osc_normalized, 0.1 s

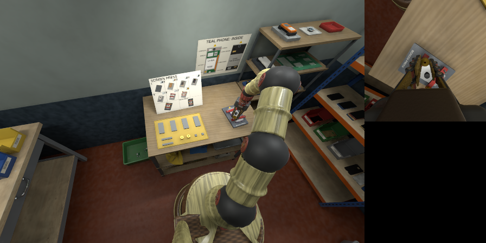R 606 -302 88, 0 0 -100, 65 76 0, 24. Base. Camera 49 179 967, 53 -6 -84, -11 -99 0

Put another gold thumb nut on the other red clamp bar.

[-0.003, -0.001, -0.008, 0.000, 0.000, 0.000, 0.76, 0.000, 0.000, 0.000]
